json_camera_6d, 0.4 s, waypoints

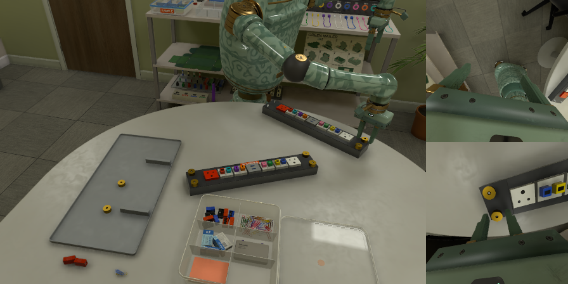R 558 -17 1201, -1 80 60, -67 -45 59, 36. L 713 -439 1463, -1 80 61, -66 45 -60, 110. Base. Camera 763, 1 -80 -61
{"right": {"position": [0.558, -0.017, 1.201], "rotation": [-0.739, 0.402, -0.540, -0.673, -0.452, 0.586], "gripper": 0.036}, "left": {"position": [0.713, -0.439, 1.463], "rotation": [0.748, 0.410, -0.522, -0.664, 0.447, -0.600], "gripper": 0.110}, "base": [0.000, 0.000, 0.000]}

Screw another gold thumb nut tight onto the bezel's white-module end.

{"right": {"position": [0.558, -0.017, 1.201], "rotation": [0.103, 0.602, -0.792, -0.995, 0.054, -0.088], "gripper": 0.036}, "left": {"position": [0.713, -0.439, 1.463], "rotation": [0.748, 0.410, -0.522, -0.664, 0.447, -0.600], "gripper": 0.110}, "base": [0.000, 0.000, 0.000]}
